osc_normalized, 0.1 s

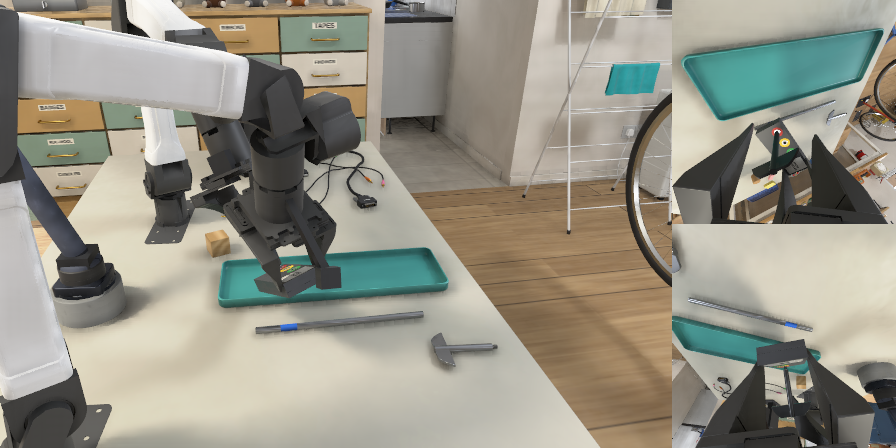R 323 -113 120, -4 39 -92, -86 -48 -17, 54. L 285 36 134, 36 -31 -88, 89 -18 43, 75. Camera 334 -670 477, 6 89 -46, 100 -7 0

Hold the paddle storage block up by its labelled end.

[0.000, 0.000, 0.000, 0.000, 0.000, 0.000, -0.16, -0.052, -0.009, -0.019, -0.123, 0.101, 0.290, -1.00]
